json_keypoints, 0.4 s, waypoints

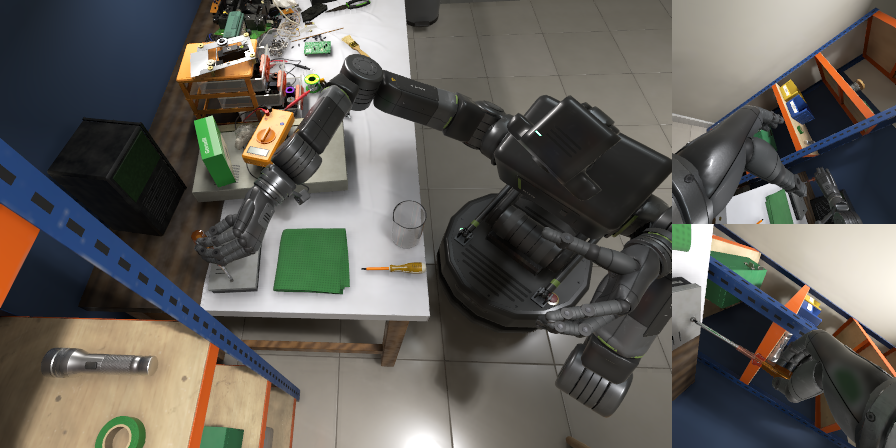R 839 -337 948, 84 -50 -19, 49 86 -10, 15, tips 16 30 124, 22 60 125, 4 60 124, -12 60 121, -28 57 110. L 529 99 1048, 57 -82 5, -82 -57 8, 96, tips 15 12 123, 21 -106 124, 4 -106 125, -13 -107 122, -28 -104 102. Camera 847 72 1530, -30 -42 -86, -74 67 -7
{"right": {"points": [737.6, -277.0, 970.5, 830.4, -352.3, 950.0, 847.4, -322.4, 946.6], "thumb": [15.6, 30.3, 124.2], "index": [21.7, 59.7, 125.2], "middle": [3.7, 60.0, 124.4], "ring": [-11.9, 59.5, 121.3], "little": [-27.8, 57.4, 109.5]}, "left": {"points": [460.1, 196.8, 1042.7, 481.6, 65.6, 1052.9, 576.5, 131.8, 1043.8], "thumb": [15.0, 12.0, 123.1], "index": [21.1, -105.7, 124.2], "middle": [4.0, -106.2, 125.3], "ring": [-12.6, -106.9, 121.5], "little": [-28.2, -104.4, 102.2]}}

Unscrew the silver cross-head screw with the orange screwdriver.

{"right": {"points": [722.9, -317.7, 966.3, 836.7, -350.8, 944.8, 840.2, -331.0, 942.8], "thumb": [20.7, 73.0, 101.9], "index": [18.9, 30.0, 109.3], "middle": [4.7, 51.4, 120.6], "ring": [-11.9, 53.5, 119.3]}, "left": {"points": [460.6, 196.5, 1042.4, 482.1, 65.4, 1052.5, 576.9, 131.5, 1043.4]}}
